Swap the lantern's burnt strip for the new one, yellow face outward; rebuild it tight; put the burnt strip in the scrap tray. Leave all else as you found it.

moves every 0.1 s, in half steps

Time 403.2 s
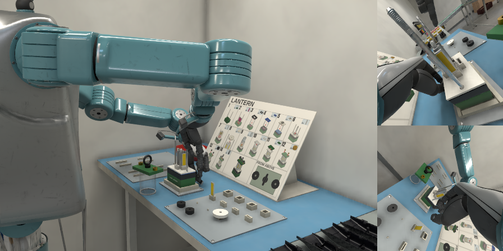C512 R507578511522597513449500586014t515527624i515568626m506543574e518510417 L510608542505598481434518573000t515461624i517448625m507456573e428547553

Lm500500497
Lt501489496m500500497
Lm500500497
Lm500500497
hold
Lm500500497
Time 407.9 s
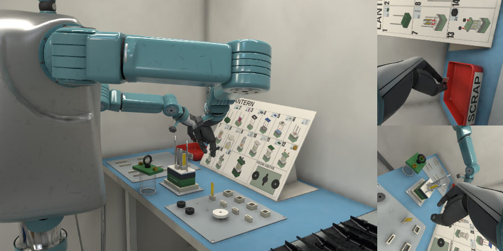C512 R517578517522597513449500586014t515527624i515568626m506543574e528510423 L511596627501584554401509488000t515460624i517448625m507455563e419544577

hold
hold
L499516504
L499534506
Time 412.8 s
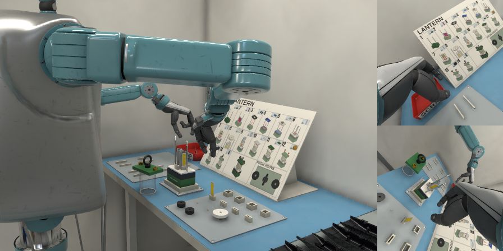C512 R517578517522597513449500586014t515527624i515568626m507543574e528510423 L499583597523594476408514464020t515478624i515428626m506457574e395547582

L486506439463494490500
L488510435463494488500
L488510435463496488500
L489512433463496488500
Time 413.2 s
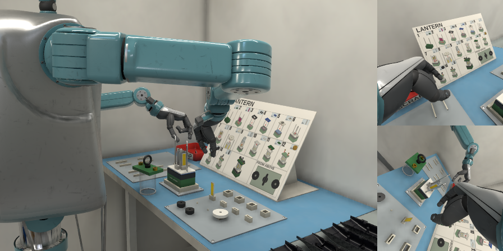C512 R517578517522597513449500586014t515527624i515568626m506543574e528510423 L497584585531585457410512458020t515478624i515428626m506457574e389551579

L489512433463494490500
L489514431461494490500
L489512433463494488500
L488512439467496489500
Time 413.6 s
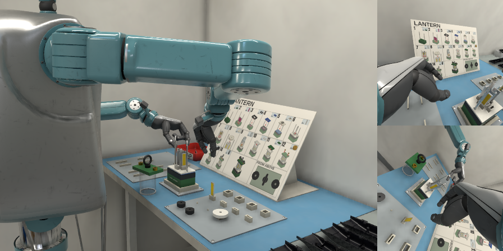C512 R517578517522597513449500586014t515527624i515568626m506543574e528510423 L495586569541565436413506451020t515478624i515428626m506457574e383558573

L490510448471496491500
L494508465481498495500
hold
L501500496498500500500
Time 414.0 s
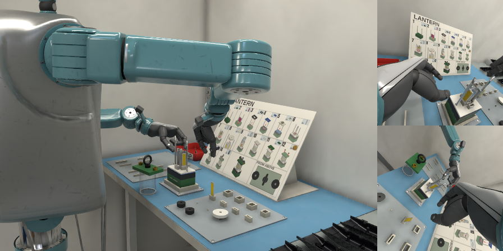C512 R517578517522597513449500586014t515527624i515568626m507543574e528510423 L493587561545553428414503449020t515478624i515428626m506457574e380561569

L500500500
hold
B499500500
B491500500
B478500500
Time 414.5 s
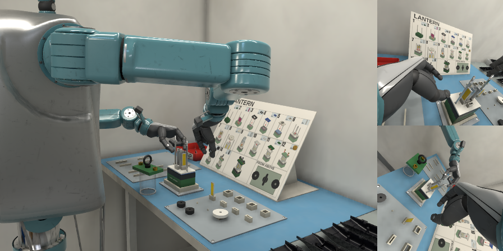C512 R515578516522597513449500586014t515527624i515568626m506543574e527510423 L492587560545553428414503449020t515478624i515428626m506457574e379561568

B470500500
B473500500
B485500500
hold
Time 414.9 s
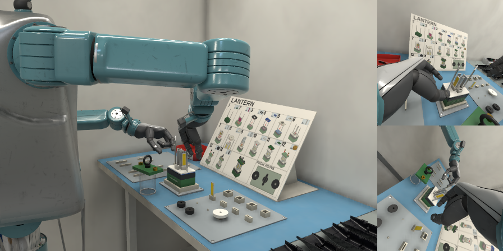C512 R506577511522597513449500586014t515527624i515568626m506543574e518510417 L483587554545553428414503449020t515478624i515428626m506457574e370561563

hold
hold
hold
hold
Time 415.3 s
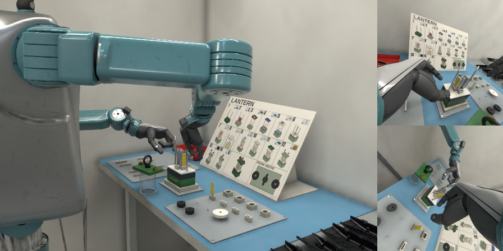C512 R507577511522597513449500586014t515527624i515568626m506543574e518510417 L483587554545553428414503449020t515478624i515428626m506457574e370561563

hold
hold
hold
R518514499 L508506489
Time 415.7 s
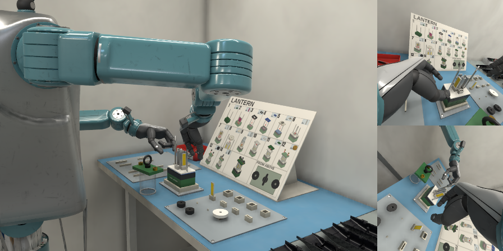C512 R507578511522597513449500586014t515527624i515568626m506543574e518510417 L483587554545553428414503449020t515478624i515428626m506457574e370561563

R539528498500498500500 L515512480
R551536496 L520516475
R551536498500498500500 L521516473
R537540498500498500500 L520516475
